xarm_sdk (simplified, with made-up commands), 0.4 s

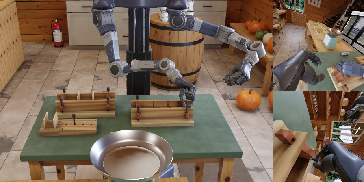R 530 219 103, 75 -13 -65, 18 98 2, 3, tips 16 34 125, 15 59 126, 7 44 66, -10 42 59, -22 41 53. L 479 421 211, -1 -78 -62, -100 0 1, 31, tips 15 -24 125, 24 -69 125, 6 -70 125, -10 -40 66, -21 -40 59. Base. Camera 2015 -79 895, -90 3 -43, 3 100 0
right.set_servo_cartesian([530.0, 219.4, 103.3, 178.4, 49.7, 168.5])
right.set_gripper_position(23)
right.move_thumb(15.8, 33.9, 125.1)
right.move_index(15.5, 59.2, 126.4)
right.move_middle(6.6, 43.8, 66.2)
right.move_ring(-9.7, 41.7, 58.7)
right.move_little(-21.6, 40.6, 53.3)
left.set_servo_cartesian([478.6, 420.7, 211.4, 179.5, -51.7, -89.9])
left.set_gripper_position(272)
left.move_thumb(14.9, -23.9, 124.5)
left.move_index(23.5, -69.4, 125.1)
left.move_middle(6.5, -69.9, 125.1)
left.move_ring(-9.7, -39.9, 66.2)
left.move_little(-21.2, -39.6, 59.2)
base.move(0.0, 0.0, 0.0)

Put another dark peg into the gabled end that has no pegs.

right.set_servo_cartesian([529.0, 219.5, 98.9, 178.4, 49.8, 168.5])
right.set_gripper_position(0)
right.move_thumb(16.3, 42.1, 123.0)
right.move_index(16.5, 50.6, 123.9)
right.move_middle(6.5, 43.7, 66.0)
right.move_ring(-9.9, 41.1, 59.4)
right.move_little(-21.2, 40.6, 53.6)
left.set_servo_cartesian([478.6, 420.7, 211.2, 179.4, -51.7, -89.8])
left.set_gripper_position(273)
left.move_thumb(15.0, -24.0, 124.5)
left.move_index(23.1, -69.9, 125.1)
left.move_middle(7.2, -70.5, 125.0)
left.move_ring(-9.8, -39.9, 66.0)
left.move_little(-21.0, -39.6, 59.1)
base.move(-0.3, -0.2, 0.0)
